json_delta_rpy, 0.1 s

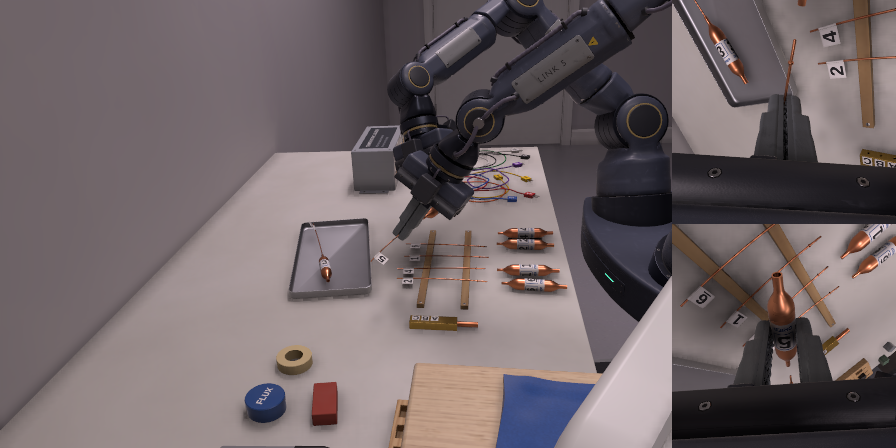R 482 32 102, -14 52 -85, -73 53 44, 18. L 547 139 101, 54 -11 -83, -72 46 -53, 1. Camera 576 1041 517, 8 -91 -40, -99 -5 -9

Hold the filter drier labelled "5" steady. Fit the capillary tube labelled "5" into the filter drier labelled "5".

{"right": {"position": {"x": 0.1, "y": 0.0, "z": 0.0}, "rotation": {"roll": 0.0, "pitch": 0.1, "yaw": 0.3}, "grip": 0.00}, "left": {"position": {"x": -2.0, "y": -3.2, "z": -0.2}, "grip": 0.00}}
